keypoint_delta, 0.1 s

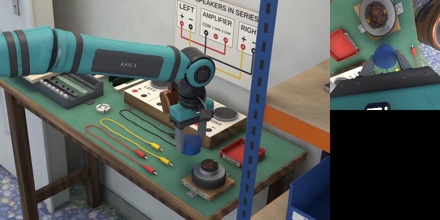R 82 798 1204, 0 100 0, -84 0 -55, 57. Camera 875, 1 50 87, 100 -2 0

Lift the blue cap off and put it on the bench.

R498538501493500496508501509
